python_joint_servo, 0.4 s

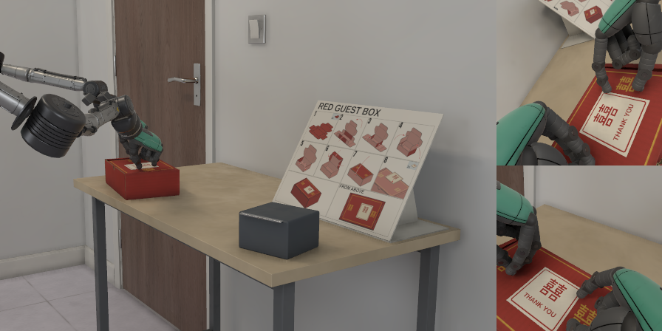R joints 61 13 -73 85 37 -50 60, 520 153 830, -10 41 -91, 95 32 4, 7, tips 19 47 122, 21 93 125, 7 45 63, -10 43 56, -21 41 51. L joints 53 71 -62 103 77 -38 0, 527 278 834, 4 -7 -100, -87 48 -7, 0, tips 11 -44 122, 22 -42 122, 7 -54 126, -10 -43 54, -23 -43 49. Torso joints 240. Base. Camera 223 -1541 1146, 33 93 -18, 94 -33 1
right.servo_j([1.070, 0.232, -1.271, 1.482, 0.653, -0.881, 1.048])
right.gripper.move(0.007)
right.move_thumb(0.019, 0.047, 0.122)
right.move_index(0.021, 0.093, 0.125)
right.move_middle(0.007, 0.045, 0.063)
right.move_ring(-0.010, 0.043, 0.056)
right.move_little(-0.021, 0.041, 0.051)
left.servo_j([0.934, 1.246, -1.075, 1.795, 1.339, -0.669, 0.001])
left.gripper.move(0.000)
left.move_thumb(0.011, -0.044, 0.122)
left.move_index(0.022, -0.042, 0.122)
left.move_middle(0.007, -0.054, 0.126)
left.move_ring(-0.010, -0.043, 0.054)
left.move_little(-0.023, -0.043, 0.049)
torso.move(0.240)
base.move(0.000, 0.000, 0.000)

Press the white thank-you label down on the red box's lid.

right.servo_j([1.065, 0.223, -1.278, 1.466, 0.648, -0.877, 1.048])
right.gripper.move(0.011)
right.move_thumb(0.017, 0.043, 0.123)
right.move_index(0.021, 0.094, 0.125)
left.servo_j([0.894, 1.315, -1.080, 1.881, 1.311, -0.637, 0.053])
left.move_thumb(0.015, -0.042, 0.121)
left.move_index(0.025, -0.048, 0.124)
left.move_middle(0.005, -0.051, 0.125)
left.move_ring(-0.010, -0.042, 0.059)
left.move_little(-0.021, -0.041, 0.054)
